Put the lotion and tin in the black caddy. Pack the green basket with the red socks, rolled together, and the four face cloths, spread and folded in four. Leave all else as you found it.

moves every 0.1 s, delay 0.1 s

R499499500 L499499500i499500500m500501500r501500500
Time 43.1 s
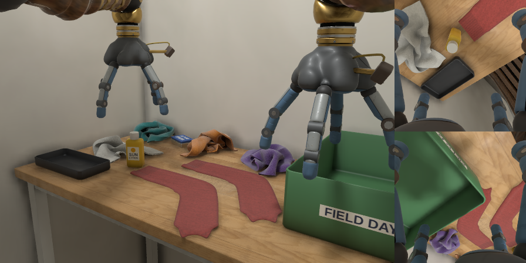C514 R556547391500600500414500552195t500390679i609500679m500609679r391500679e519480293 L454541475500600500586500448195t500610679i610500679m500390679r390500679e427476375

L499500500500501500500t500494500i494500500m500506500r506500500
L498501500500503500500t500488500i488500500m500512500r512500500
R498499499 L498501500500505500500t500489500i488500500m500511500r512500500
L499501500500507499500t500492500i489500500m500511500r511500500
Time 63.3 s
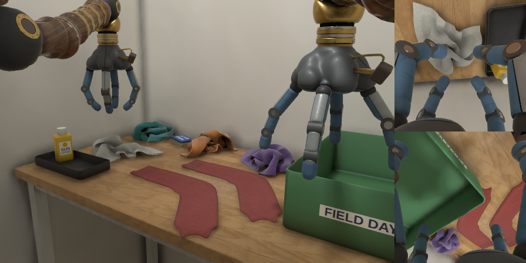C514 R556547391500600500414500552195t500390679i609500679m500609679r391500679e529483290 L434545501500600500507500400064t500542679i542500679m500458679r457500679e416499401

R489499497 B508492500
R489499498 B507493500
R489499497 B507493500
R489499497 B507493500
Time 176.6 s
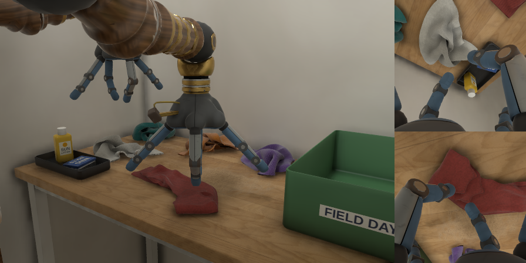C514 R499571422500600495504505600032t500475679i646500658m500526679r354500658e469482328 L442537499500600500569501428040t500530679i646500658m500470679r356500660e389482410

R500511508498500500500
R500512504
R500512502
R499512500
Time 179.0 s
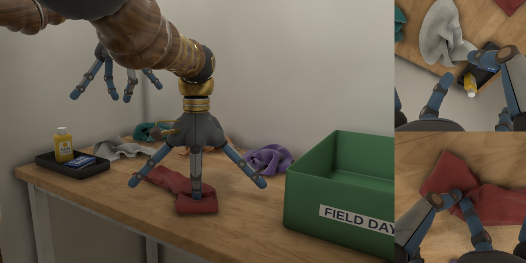C514 R499581424500600492504508600001t500491681i646500658m500511683r354500658e472483332 L441537499500600500569500428040t500530679i646500658m500470679r356500660e389482410

Rt500527481i492500506m500457471r508500506
Ri492500506r508500506
Ri492500506r508500506
Ri492500505r508500505
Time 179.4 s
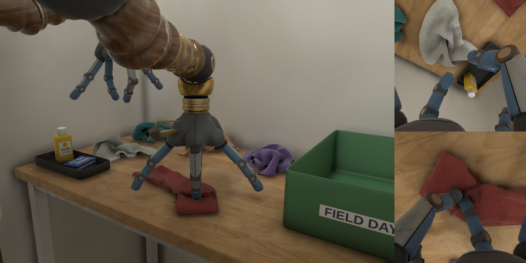C514 R499581424500600492504508600000t500491681i636500665m500510683r363500665e472483332 L441537499500600500569500428040t500530679i646500658m500470679r356500660e389482410

Ri492500505r508500505
Ri492500505r508500505
R500499497i492500505r508500505
R500496496501500500500i491500505r508500505
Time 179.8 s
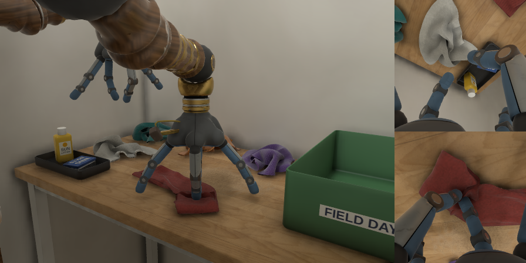C514 R499581423500600492504508600000t500491681i627500671m500510683r373500671e472483332 L441537499500600500569500428040t500530679i646500658m500470679r356500660e389482410

R500493496502500500500i491500504r509500504
R500491495502500500500i493500503r507500504
R499490493502500500500i496500502r505500502
R499489494503500500500
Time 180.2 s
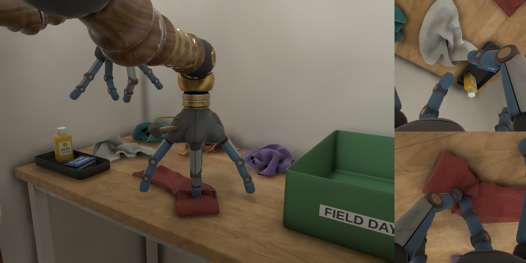C514 R499578422500600495504505600000t500491681i617500676m500510683r382500676e470482329 L441537499500600500569500428040t500530679i646500658m500470679r356500660e389482410

R499489493503500500500
R500489493502500500500
R500491491501500500500
R500493490501500500500
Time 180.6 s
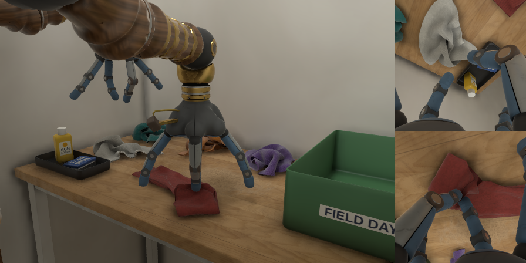C514 R499573419500600499504501600000t500491681i616500677m500510683r384500677e466481324 L441537499500600500569500428040t500530679i646500658m500470679r356500660e389482410

R499495488
R499497487
R499497486
R499497486
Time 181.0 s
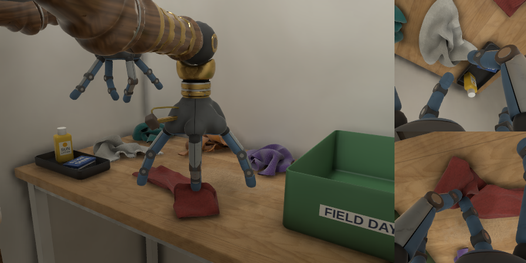C514 R498571414500600499504501600000t500491681i616500677m500510683r384500677e462480319 L441537499500600500569500428040t500530679i646500658m500470679r356500660e389482410

R499497488
R499498489
R500499491
R500499494
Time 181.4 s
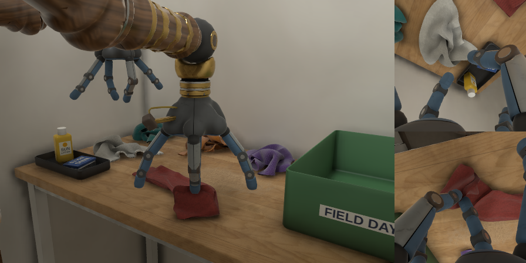C514 R498570409500600499504501600000t500491681i616500677m500510683r384500677e459479315 L441537499500600500569500428040t500530679i646500658m500470679r356500660e389482410

R499499496
hold
hold
hold
R500500497
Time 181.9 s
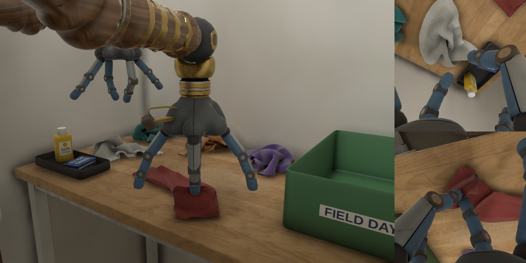C514 R498570408500600499504501600000t500491681i616500677m500510683r384500677e459478314 L442537499500600500569500428040t500530679i646500658m500470679r356500660e389482410

R500501495501500500500
R499501493
R499501490501500499500
R499501488
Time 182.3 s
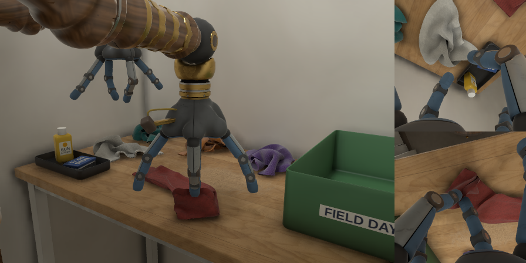C514 R498570406500600500504500600000t500491681i616500677m500510683r384500677e458478312 L442537499500600500569500428040t500530679i646500658m500470679r356500660e389482410

R499502488502500500500e490496493
R500502488
R499502488501500500500
R499502488
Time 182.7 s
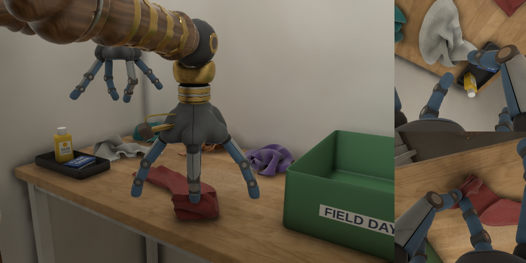C514 R498571400500600502504498600000t500491681i616500677m500510683r384500677e454476309 L441537499500600500569500428040t500530679i646500658m500470679r356500660e389482410

R499503488
R499504490501500500500
R499504492
R499503493
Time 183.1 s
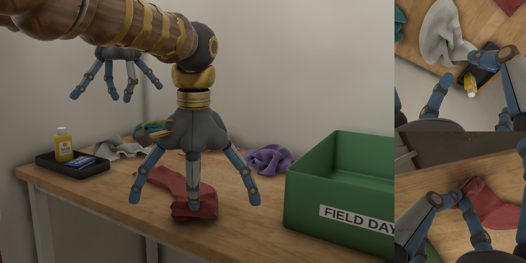C514 R498573396500600503504497600000t500491681i616500677m500510683r384500677e451474305 L441537499500600500569500428040t500530679i646500658m500470679r356500660e389482410

R500502494m500458470
hold
hold
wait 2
R499500500499500500500
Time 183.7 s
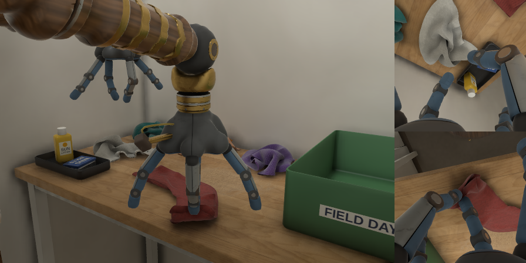C514 R498574394500600503504497600000t500491681i616500677m500510683r384500677e451474304 L442537499500600500569500428040t500530679i646500658m500470679r356500660e389482410

R499500502498500500500
R500500503497500500500
R500500504496500500500
R500500505495500500500
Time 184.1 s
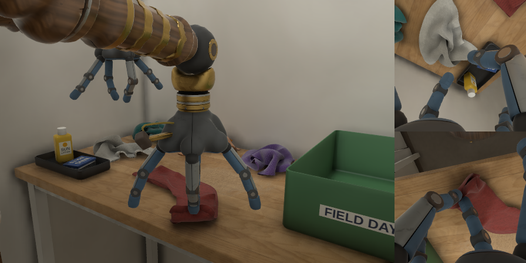C514 R498574395500600501504499600000t500491681i616500677m500510683r384500677e452474306 L441537499500600500569501428040t500530679i646500658m500470679r356500660e389482410

R500499505495500500500
R500500506495500500500
R500500505495500501500
R500499505494500501500
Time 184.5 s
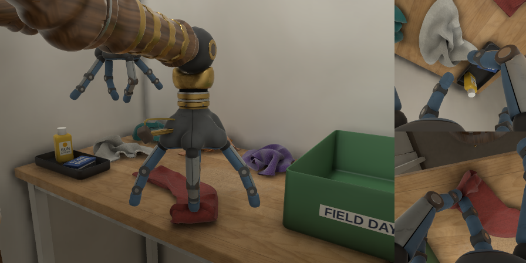C514 R498574398500600492504508600000t500491681i616500677m500510683r384500677e456477311 L442537499500600500569501428040t500530679i646500658m500470679r356500660e389482410

R500500505494500500500
R500501506495500500500
R500501505495500501500
R500502505495500501500
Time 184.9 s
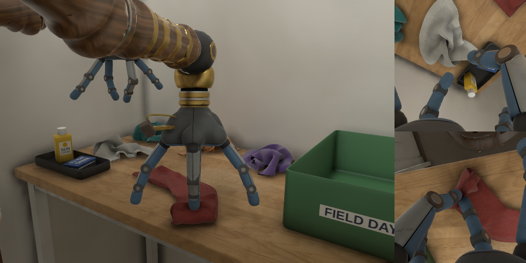C514 R498574400500599484504516599000t500491681i616500677m500510683r384500677e460479317 L442537499500600500569501428040t500530679i646500658m500470679r356500660e389482410

R499504505495500500500
R500504505495500500500
R500505505495500500500
R500505505495500501500
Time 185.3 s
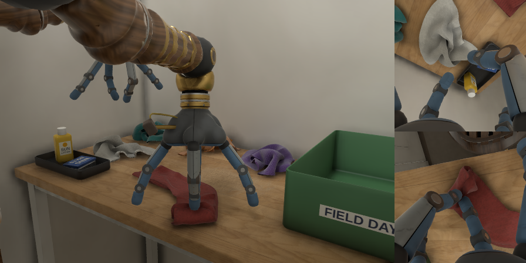C514 R498576403499597476504524597000t500491681i616500677m500509683r384500677e465481323 L441537499500600500569501428040t500530679i646500658m500470679r356500660e389482410

R501505504495500501500
R500505504495500500500
R499504503496500500500
R500502502497500500500
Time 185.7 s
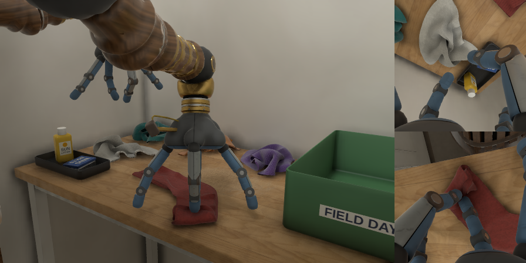C514 R498579405499595468504532595000t500491681i616500677m500509683r384500677e470482330 L442537499500600500569501428040t500530679i646500658m500470679r356500660e389482410

R500502501498500501500
hold
R500500500500500500500
hold
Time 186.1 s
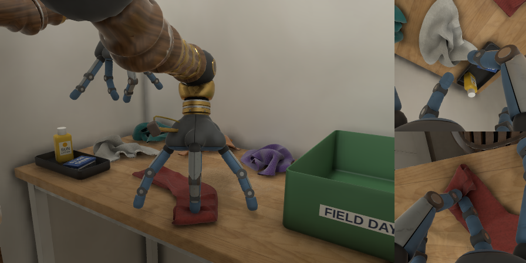C514 R498579405499594466503534594000t500491681i616500677m500509683r384500677e473483333 L441537499500600500569501428040t500530679i646500658m500470679r356500660e389482410

hold
hold
R500499500502500500500m500459471
R500499502504500500500t500519487i508500496m500471480r492500497
R500499502504500499500t500501495i520500489m500494491r479500489
